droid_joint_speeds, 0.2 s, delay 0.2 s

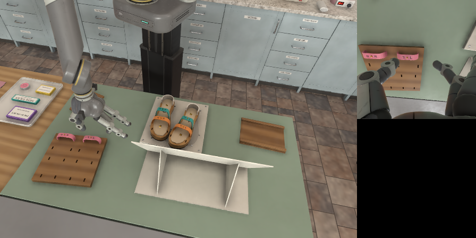R joints 5 54 21 108 -49 30 -77, 550 112 101, 0 1 -100, -43 90 1, 81, tips 0 -54 176, 30 124 157, 0 51 178, -30 125 157. Torso joints 958. Base. Camera 919 664 847, -59 -30 -75, -51 86 6

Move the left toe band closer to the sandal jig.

[0.03, 0.06, -0.01, -0.05, 0.00, -0.01, -0.04, 0.47, 0.000, 0.000, 0.000, 0.000, 0.000, 0.000, 0.000, 0.000, 0.000, 0.000, 0.000, 0.000, 0.000, 0.000, 0.000, 0.00]
